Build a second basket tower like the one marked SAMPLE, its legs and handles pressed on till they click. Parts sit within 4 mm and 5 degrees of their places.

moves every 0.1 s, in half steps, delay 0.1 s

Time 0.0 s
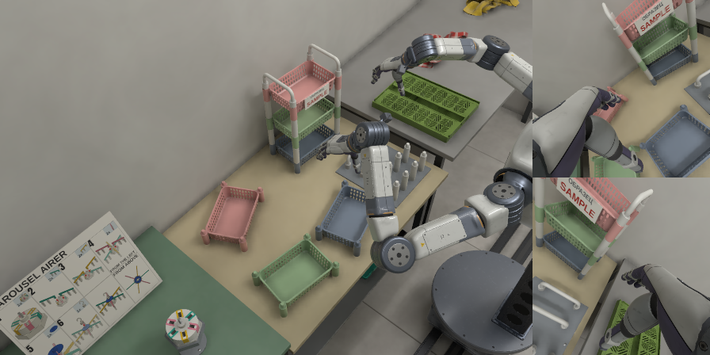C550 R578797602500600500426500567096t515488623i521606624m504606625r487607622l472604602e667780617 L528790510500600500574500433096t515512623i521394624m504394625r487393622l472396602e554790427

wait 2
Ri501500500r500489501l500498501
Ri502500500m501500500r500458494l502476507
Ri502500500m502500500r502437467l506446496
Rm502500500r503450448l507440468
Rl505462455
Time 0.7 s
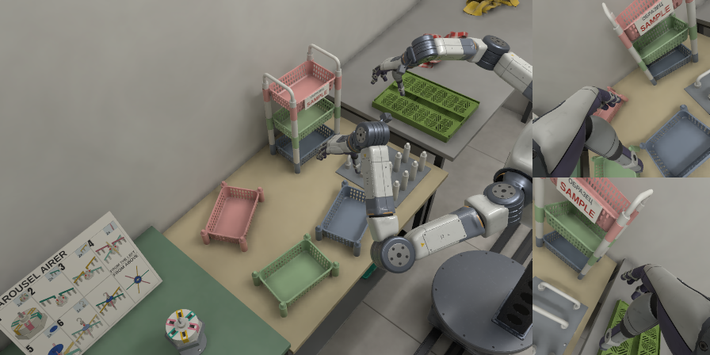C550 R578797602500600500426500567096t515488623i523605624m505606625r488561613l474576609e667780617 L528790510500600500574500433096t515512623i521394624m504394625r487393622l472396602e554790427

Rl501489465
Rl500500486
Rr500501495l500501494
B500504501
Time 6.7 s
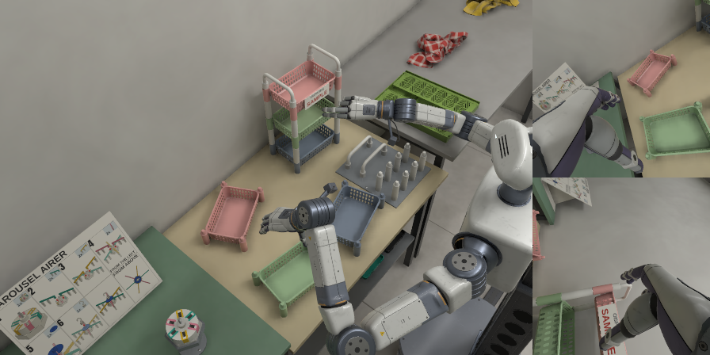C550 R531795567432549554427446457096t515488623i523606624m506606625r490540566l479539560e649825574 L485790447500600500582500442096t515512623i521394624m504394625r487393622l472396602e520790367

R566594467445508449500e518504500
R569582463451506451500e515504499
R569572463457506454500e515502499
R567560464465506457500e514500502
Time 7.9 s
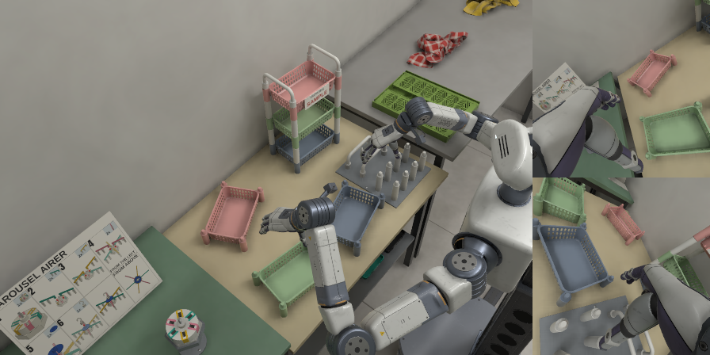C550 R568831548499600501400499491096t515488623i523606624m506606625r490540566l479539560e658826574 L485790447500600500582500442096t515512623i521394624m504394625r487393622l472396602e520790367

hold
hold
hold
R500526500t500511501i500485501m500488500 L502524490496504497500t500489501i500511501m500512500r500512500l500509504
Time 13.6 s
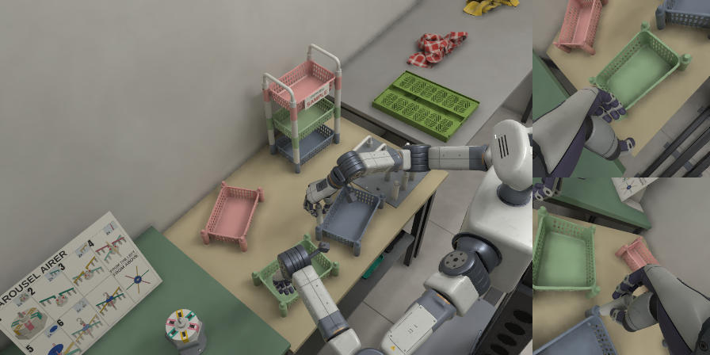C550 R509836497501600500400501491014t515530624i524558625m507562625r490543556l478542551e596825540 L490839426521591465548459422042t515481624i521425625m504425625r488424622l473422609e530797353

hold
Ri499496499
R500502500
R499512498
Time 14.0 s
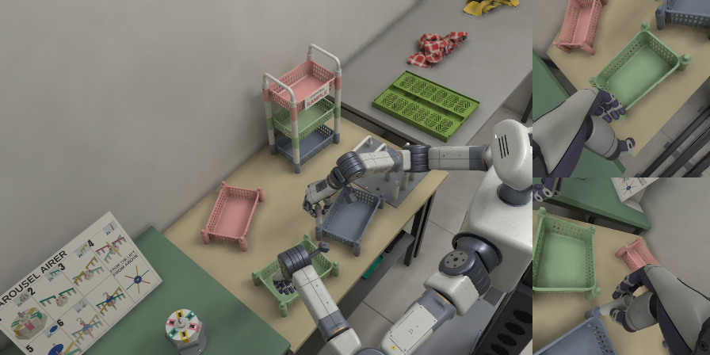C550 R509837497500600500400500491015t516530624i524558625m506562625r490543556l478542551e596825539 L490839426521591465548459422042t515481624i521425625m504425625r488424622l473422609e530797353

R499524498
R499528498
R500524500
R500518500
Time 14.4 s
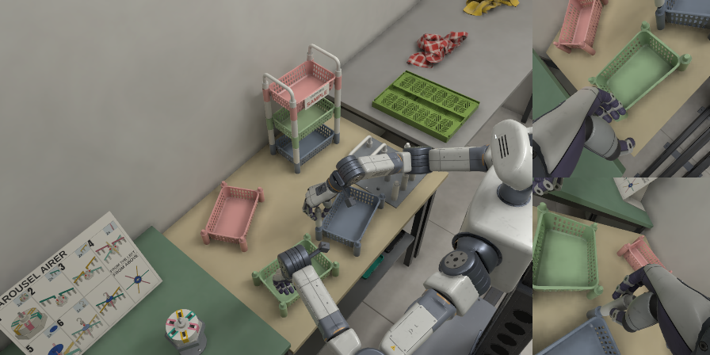C550 R509841497500600500400500491015t516530624i524558625m506562625r490543556l478542551e597827539 L490839426521591465548459422042t515481624i521425625m504425625r488424622l473422609e530797353

R500518500
R502516499
R502514499
R502508499
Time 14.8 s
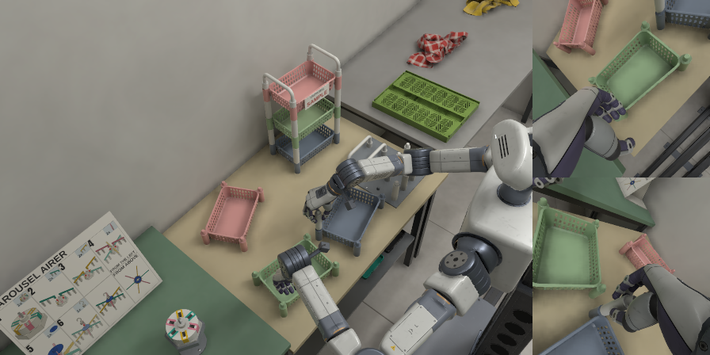C550 R509844497500600500400500491015t516530624i524558625m506562625r490543556l478542551e598829539 L490839426521591465548459422042t515481624i521425625m504425625r488424622l473422609e530796353

hold
hold
hold
R500510500t500516495i498493497m500492497r500500501
R500520500t501522493i498490496m500489496
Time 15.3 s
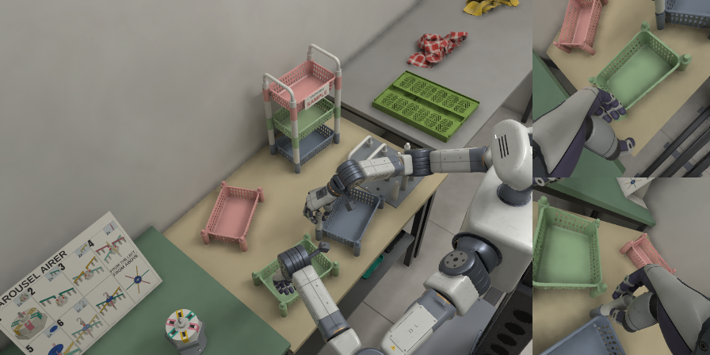C550 R509845497500600500400500491015t516530624i524558625m506562625r490543556l478542551e598829539 L490839426521591465548459422042t515481624i521425625m504425625r488424622l473422609e530796353

R502526499t501523492i498490496m500488495
R503528501t502524491i498490496r500500499
R501534502t502527490i498489496m499487494
R499538503t503530488i498487495m499486494
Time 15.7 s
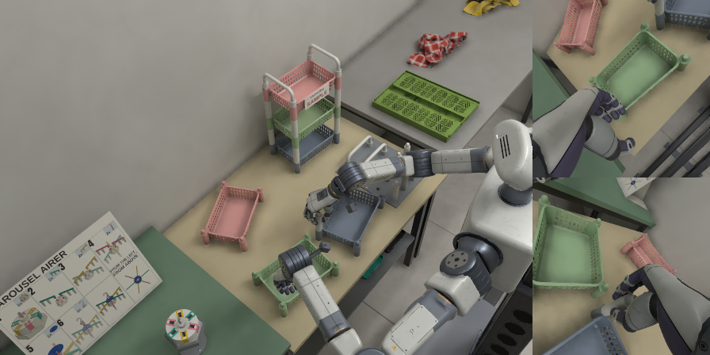C550 R509847496499600500400499491013t515531624i523557625m506561624r490543556l478542551e599831539 L490839426521591465548459422042t515481624i521425625m504425625r488424622l473422609e530796353

Rt504531487m499485494
Ri497488495
hold
hold
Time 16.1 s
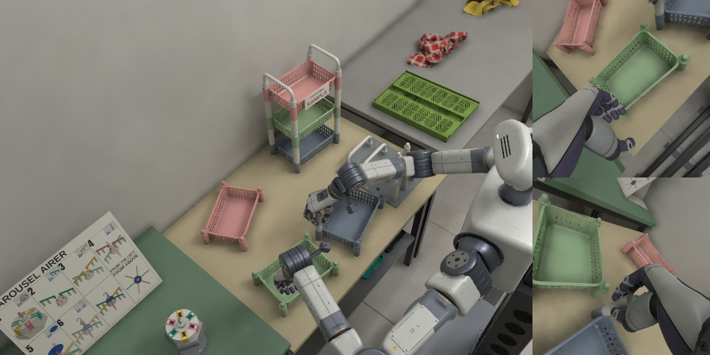C550 R509848496498600500400498491011t515532624i524555624m505561624r490543556l478542551e599831538 L491839426521591465548459422042t515481624i521425625m504425625r488424622l473422609e530796353

R500516504t502516495i499494498m501492498
R500502504t501500500i501500500m500499500
R499498503t500498500i501502500m500502500
R501492502t500496500i500504500m499504500
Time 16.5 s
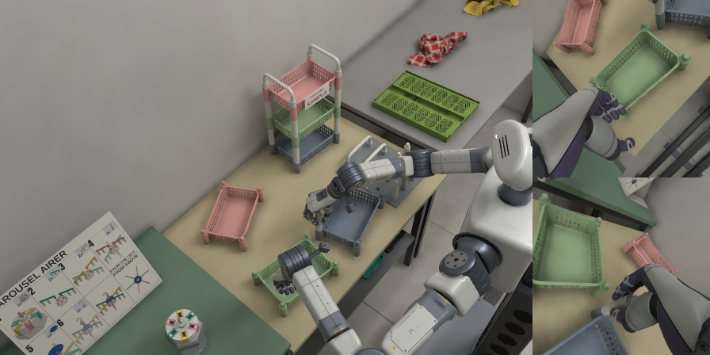C550 R509847497500600500400500491014t516530624i524556625m505562624r490543556l478542551e599831538 L490839426521591465548459422042t515481624i521425625m504425625r488424622l473422609e530797353

R501466502t499491500i500514500m500511500r500499502l500499501
R503438501t500486500i500522500m501516500r500497503l501498505
R509418504500490500500t500490500i500516500m501510500r500498506l500499503
R521416512500480500500i499507501m501504501r500499504l501498504
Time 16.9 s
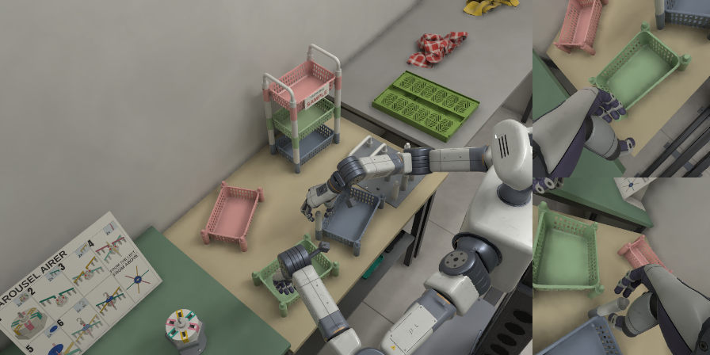C550 R509839497500600500400500491041t515519624i524574625m505576624r490541558l478540554e597828539 L490839426521591465548459422042t515481624i521425625m504425625r488424622l473422609e530797353

R544436525500470500500l501498503
R563464536500466500500r500500502
R571488538500464500500r500500502l500500502e550502560
R571500538499462498500r500500502e557492570
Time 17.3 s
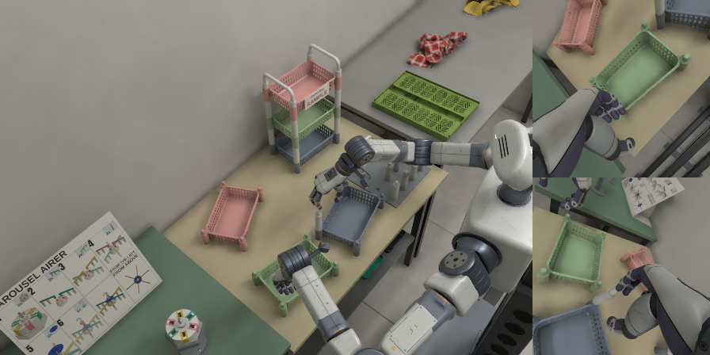C550 R519828502500600500404500470046t515516624i523577626m506577625r490540563l479538557e599824546 L490839426521591465548459422042t515481624i521425625m504425625r488424622l473422609e530796353

R567506536499462498500r500500502l500500502e559494564
R564508535499462498500r500500502
R561510532499462498500r500500502l500500501
R559512533499462498500
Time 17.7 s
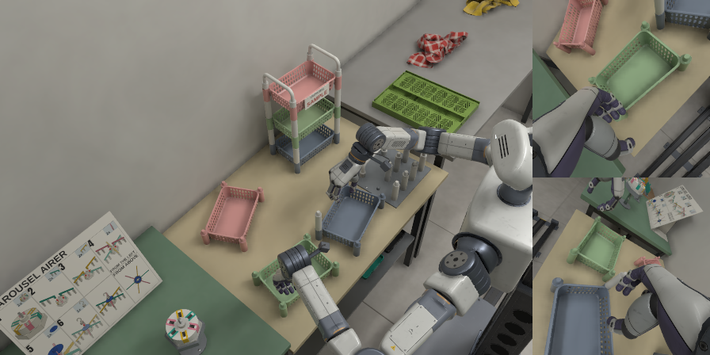C550 R532829509500600500415500447045t515516624i523577626m506577625r490540565l479538559e610823558 L490839426521591465548459422042t515481624i521425625m504425625r488424622l473422609e530797353

R559514533500462500500
R558516531500462500500
R558516531499462498500
R558516531499462498500
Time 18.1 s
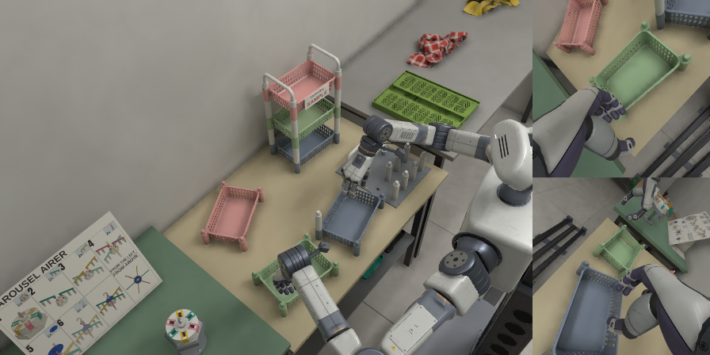C550 R544832516499600500433500426045t515516624i523577626m506577625r490540566l478539559e621825564 L490839426521591465548459422042t515481624i521425625m504425625r488424622l473422609e530797353

R558514531499462498500
R559514533502462499500
R562514534502462499500
R562516534499464498500
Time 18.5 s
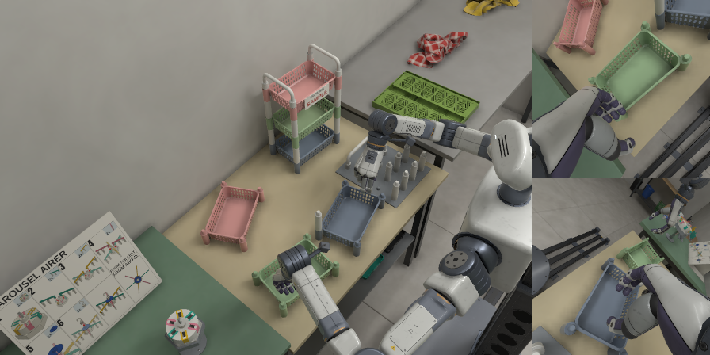C550 R556834522499600500455500411045t515516624i523577626m506577625r490540566l478539559e630826568 L490839426521591465548459422042t515481624i521425625m504425625r488424622l473422609e530797353

R564516535499462498500
R565516537499462498500
R570520537500462500500
R570522537500464500500e556490519
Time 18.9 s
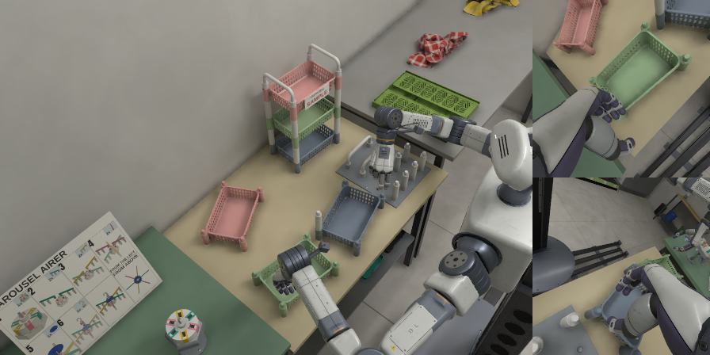C550 R569837529500600500480500402045t515516624i523577626m506577625r490540566l478539559e639827571 L490839426521591465548459422042t515481624i521425625m504425625r488424622l473422609e530797353

R561530532501470497500e555482521
R545534527501478497500e543486514
R525526514
R509510504500496500500
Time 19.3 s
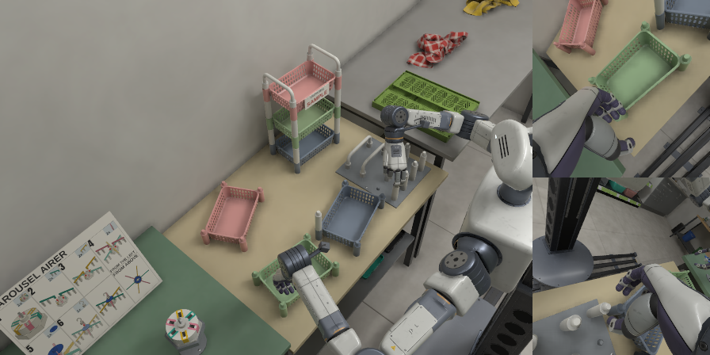C550 R581843536500600500499500400045t515516624i523577626m506577625r490540566l478539559e650825574 L490839426521591465548459422042t515481624i521425625m504425625r488424622l473422609e530797353

hold
hold
hold
R500516500t500505501i500494500m500495500
R501534497
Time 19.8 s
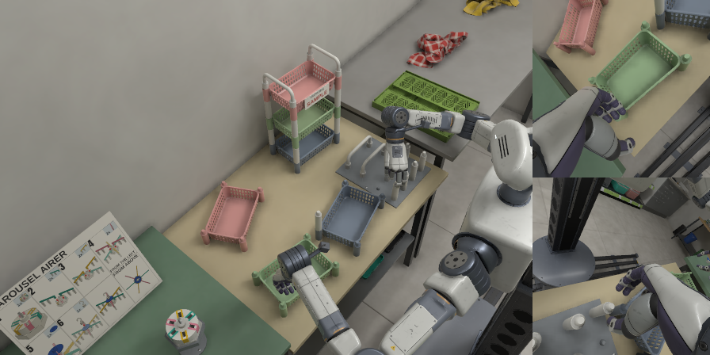C550 R581844536500600500499500400045t515516624i523577626m506577625r490540566l478539559e651825574 L490839426521591465548459422042t515481624i521425625m504425625r488424622l473422609e530797353

R501552497t500505500i500494500m500495500
R501558497t500505500i500494500m501495500
R502554499t500506500i500494500m501495500
R500544500t500505500i500494500m500495500
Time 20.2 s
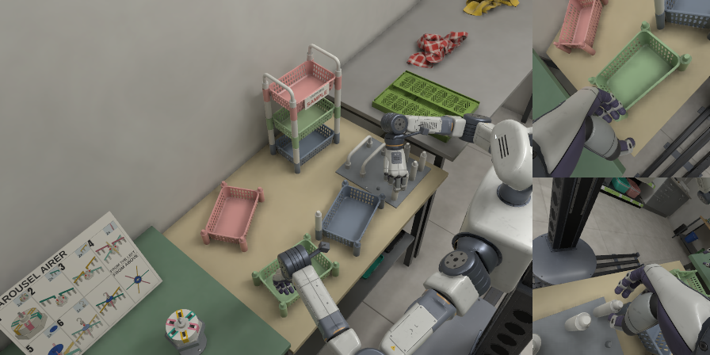C550 R581853535500600500499500400033t515522625i523569626m506571625r490540566l478539559e653828573 L490839426521591465548459422042t515481624i521425625m504425625r488424622l473422609e530797353

R500528500t500505500i500494500m500495500
R500516500t500506500i500494500m500495500
Ri500493500m500495500
Ri500493500m500494500
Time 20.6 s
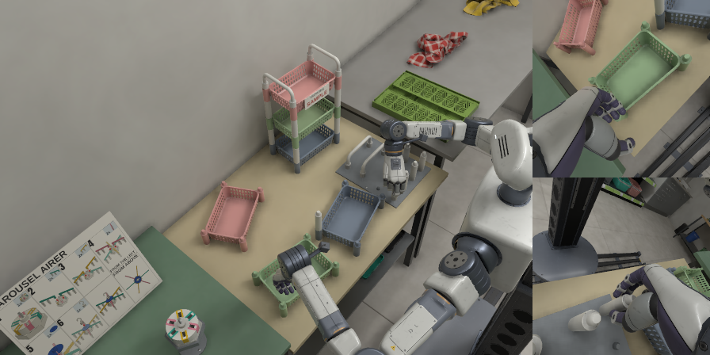C550 R581859535500600500499500400019t515529625i523562626m507564626r490540566l478539559e655830572 L490839426521591465548459422042t515481624i521425625m504425625r488424622l473422609e530797353

Rt500505499i500497499m500498499
Rt501511497i499497498m500498498r500500498l501501499
Rt501517494i499495497m499496497r500500497l501500497
Rt501517494i499493497m499494497l501500497
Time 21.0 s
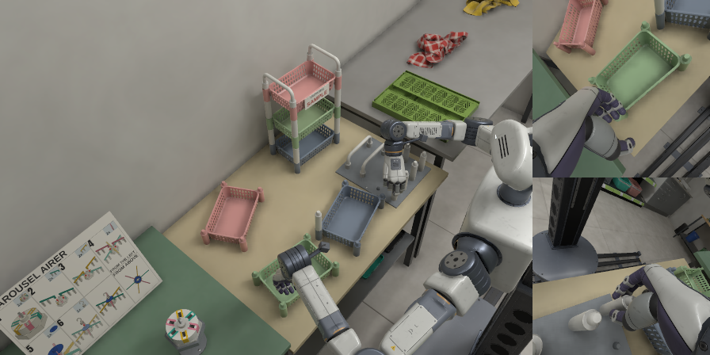C550 R581860535500600500499500400016t515529625i524559626m507563625r490540566l479539559e655830572 L490839426521591465548459422042t515481624i521425625m504425625r488424622l473422609e530797353

R500496500t501515495i498491497m500492497r500500497l501500497
R500488500i498491497r500500497l501500497
R499468498r500500497
R498446496r500500497l500500498
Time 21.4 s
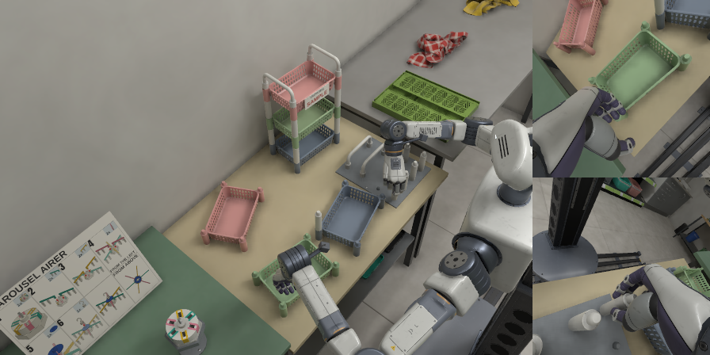C550 R581859535500600500499500400014t515532624i524559626m507563625r490540561l480539555e655830572 L490839426521591465548459422042t515481624i521425625m504425625r488424622l473422609e530797353

R488422486500508500500
R479408470500518500500m499492497r500501497l500501498
R463414449500524500500
R449430429500528500500
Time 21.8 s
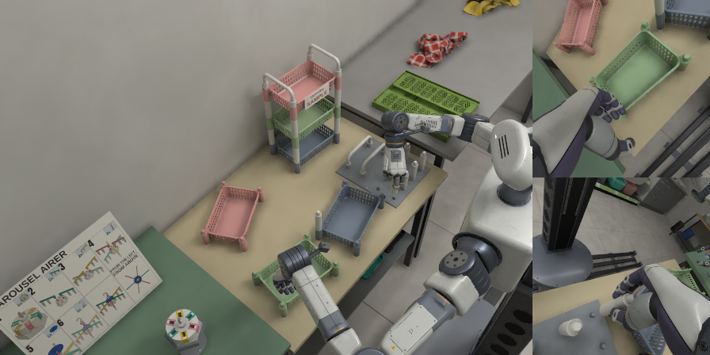C550 R579845533500600500494500400014t515531624i524559626m507563625r491540558l479539553e650826574 L490839426521591465548459422042t515481624i521425625m504425625r488424622l473422609e530797353

R437454415499532498500t502515496r499501499l500501499
R432472409500536500500
R430490405498536501500
R430498405498536501500r500501499l500501499
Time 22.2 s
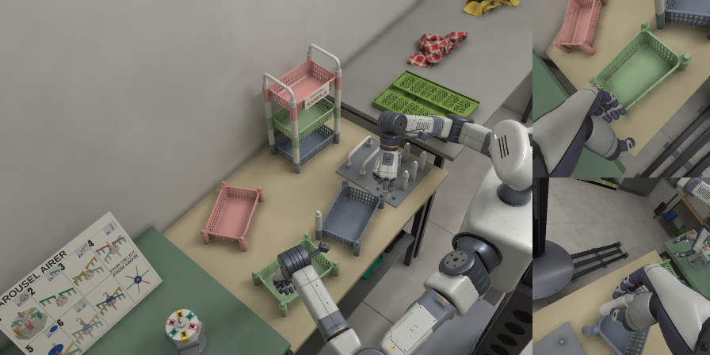C550 R568834517501600501472501404014t515531624i524559625m506563625r490541557l479541551e635825571 L490839426521591465548459422042t515481624i521425625m504425625r488424622l473422609e530797353

R430504405498536501500
R430506405501534502500
R430506405501532502500
R432506409499530503500
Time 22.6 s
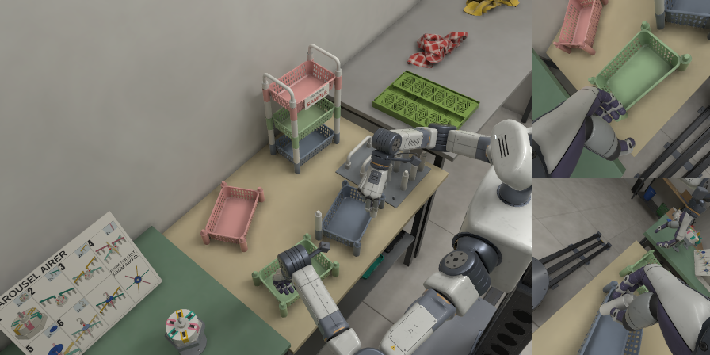C550 R554834497501600500450500413014t515531624i524559626m506563625r490542556l478542551e619826562 L490839426521591465548459422042t515481624i521425625m504425625r488424622l473422609e530797353

R440510420498524501500
R453514438501516502500
R474510466501508502500
R489506487
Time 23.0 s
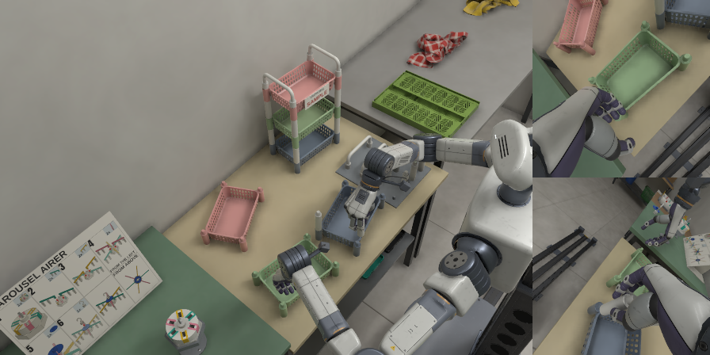C550 R542836481501600500436500423014t515531624i524559626m506563625r490542556l478542551e606826552 L490839426521591465548459422042t515481624i521425625m504425625r488424622l473422609e530797353

hold
hold
hold
R501512502
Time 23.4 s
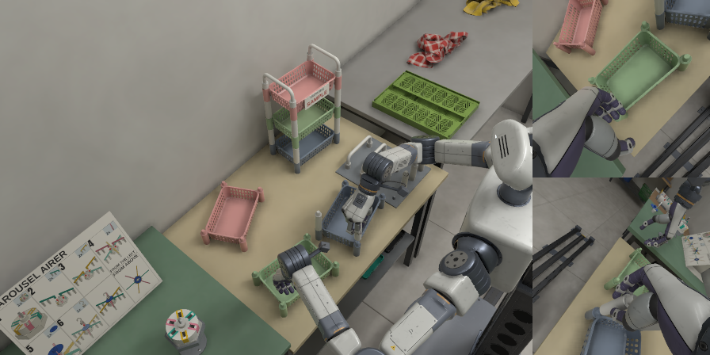C550 R540836480500600500435500424014t515531624i524559626m506563625r490542556l478542551e605826550 L490839426521591465548459422042t515481624i521425625m504425625r488424622l473422609e530797353

R503524501
R503528501
R502524499
R500520500
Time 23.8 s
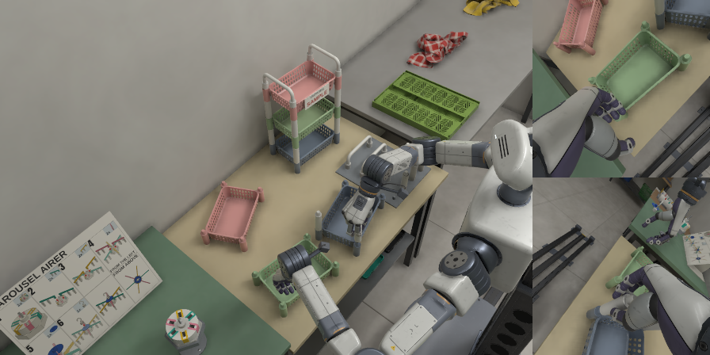C550 R541840480500600500435500424014t515531624i524559626m506563625r490542556l478542551e607828550 L490839426521591465548459422042t515481624i521425625m504425625r488424622l473422609e530797353

R500518500
R500516500
R500514500
R501508502
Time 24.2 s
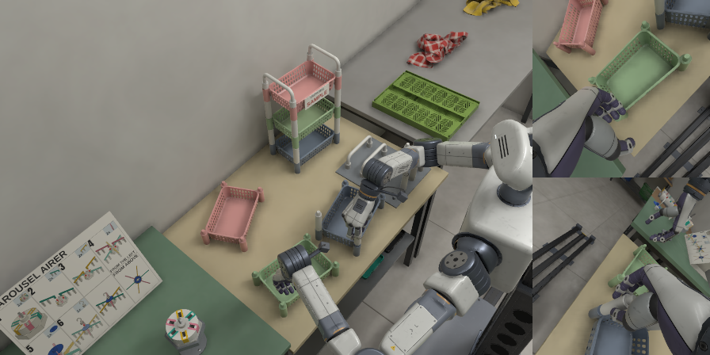C550 R541844480500600500435500424014t515531624i524559625m506563625r490542556l478542551e608830550 L490839426521591465548459422042t515481624i521425625m504425625r488424622l473422609e530797353

hold
hold
hold
R502510499t504523492i497487496m500489496l500500501
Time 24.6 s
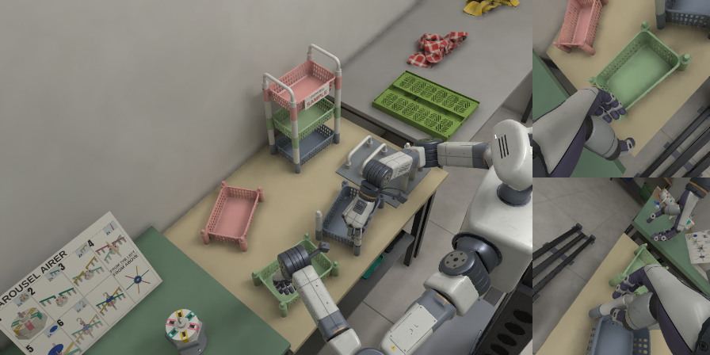C550 R541845480500600500435500424014t515531624i524559625m506563625r490542556l478542551e609831550 L490839426521591465548459422042t515481624i521425625m504425625r488424622l473422609e530797353

R502520499t505532486i497483493m499485493
R502526499i497482493m499485493
R501528502t504532486r500501500
R499532503
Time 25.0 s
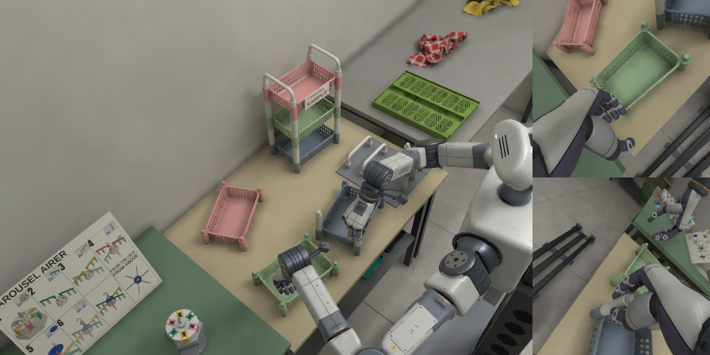C550 R541847480499600500435499424012t516532624i524558625m505562625r490542556l478542551e610832550 L490839426521591465548459422042t515481624i521425625m504425625r488424622l473422609e530796353

R499536503t503531487i496485494
hold
hold
hold
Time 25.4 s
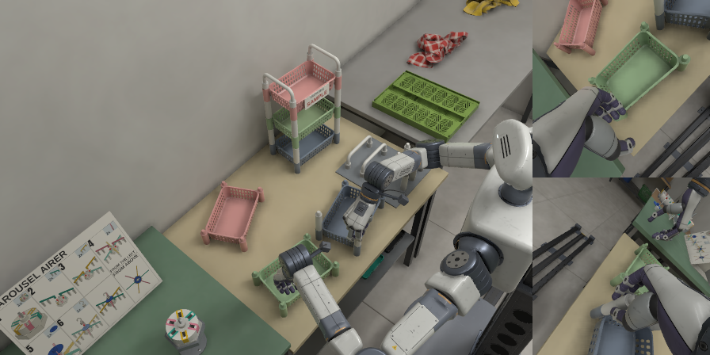C550 R541847479498600500435498424012t515532624i524556625m505561624r490543556l478542551e610832550 L491839426521591465548459422042t515481624i521425625m504425625r488424622l473422609e530796353

R497518504t501517495i498493498m501493498
R497502504t500501500i501500500m500499500
R496498502t500498500i500502500m500502500
R498492501t500496500i500504500m499504500
R501466502t500491499i501514499m500511500r500499502l500499501
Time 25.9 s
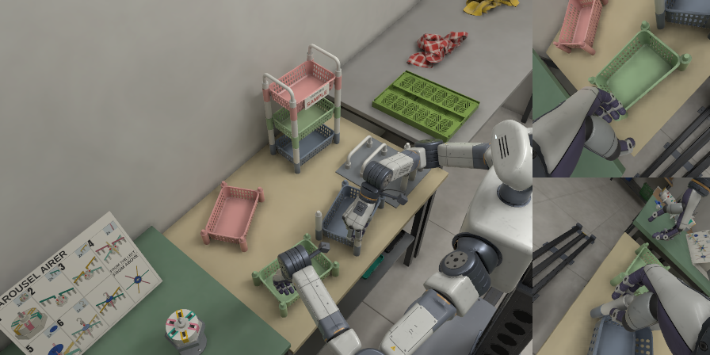C550 R541847480500600500435500424015t516530625i525558625m505563624r490543556l478542551e609832550 L490839426521591465548459422042t515481624i521425625m504425625r488424622l473422609e530797353

R501436502t500486500i500522499m501517501r500500504
R505410511t500490500i499515500m501511501r500499504l501497504
R512404523500502500500i499506500m501503500r500497504l501498506
R525428555500510500500m501499500r500498504
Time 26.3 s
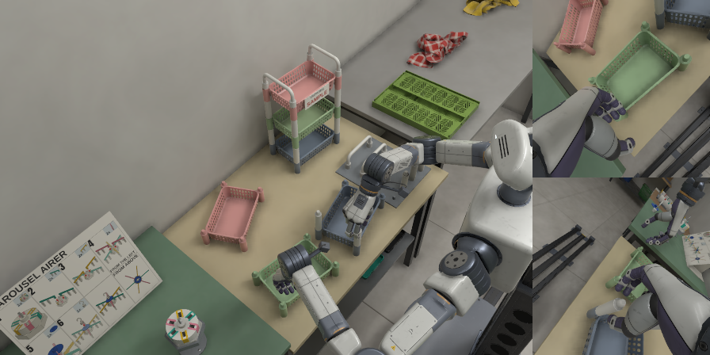C550 R541836481500600500435500424045t515518624i524577625m505578625r490542560l478540553e606826551 L490839426521591465548459422042t515481624i521425625m504425625r488424622l473422609e530797353

R538460581499520498500i500499500r500499505
R548488601499526498500l500500502
R550504605500528500500
R549516603500530500500
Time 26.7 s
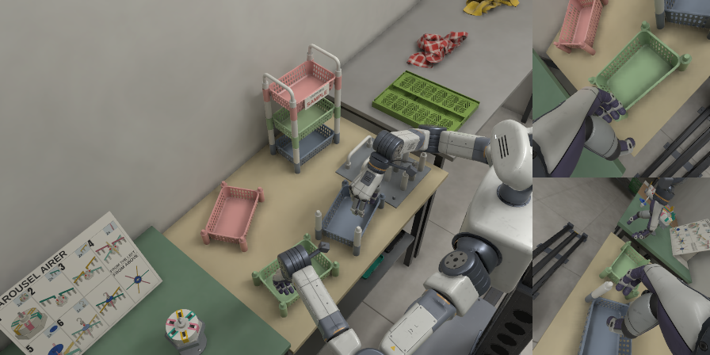C550 R548825495500600500427500432045t515516624i524577625m506577625r490540565l479539558e613822561 L490839426521591465548459422042t515481624i521425625m504425625r488424622l473422609e530797353

R547520599500532500500
R548524601501534497500
R548526601501534497500
R548528601500532500500
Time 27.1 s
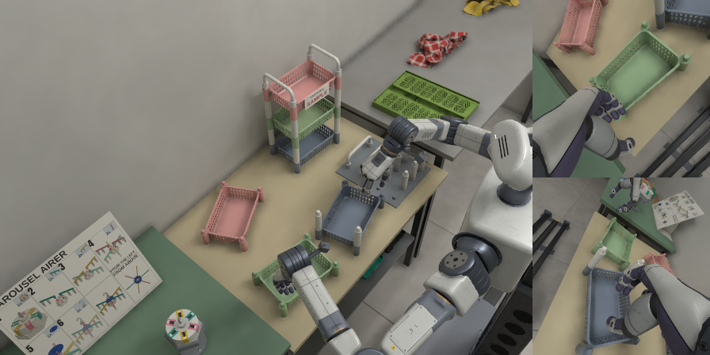C550 R558829516500600500414500449045t515516624i524577625m506577625r490540566l478539559e634824570 L490839426521591465548459422042t515481624i521425625m504425625r488424622l473422609e530797353

R548526601500532500500
R547526599502532499500
R547526599502532499500
R547528599500528500500
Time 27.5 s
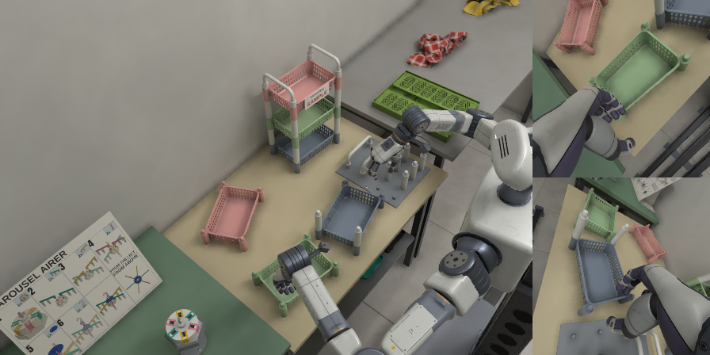C550 R568834536500600500404500471045t515516624i524577625m506577625r490540566l478539559e657823575 L490839426521591465548459422042t515481624i521425625m504425625r488424622l473422609e530797353

R546530598500526500500
R538536577500520500500
R527538554502514499500
R513526530502508499500
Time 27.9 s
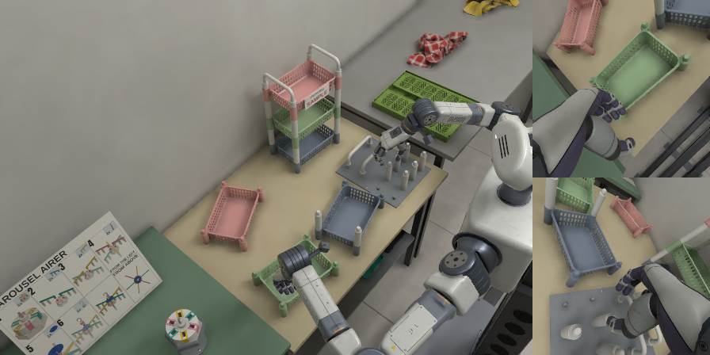C550 R577840555500600500401500488045t515516624i524577625m506577625r490540566l478539559e677819576 L490839426521591465548459422042t515481624i521425625m504425625r488424622l473422609e530797353

hold
R500502500
hold
hold
